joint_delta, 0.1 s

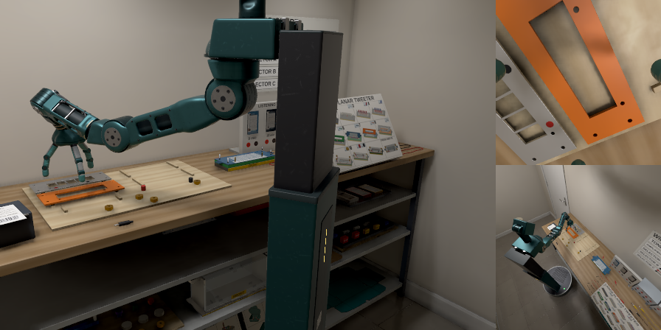R joints -5 63 50 -43 -109 -105, 655 -24 90, -1 0 -100, -6 100 0, 146, tips 0 -81 152, 70 41 152, -70 41 152. Torso joints 598. Base. Camera -350 898 503, 38 -88 -29, -92 -40 2

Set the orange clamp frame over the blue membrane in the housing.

R500501496500501502499i500500500m500500500
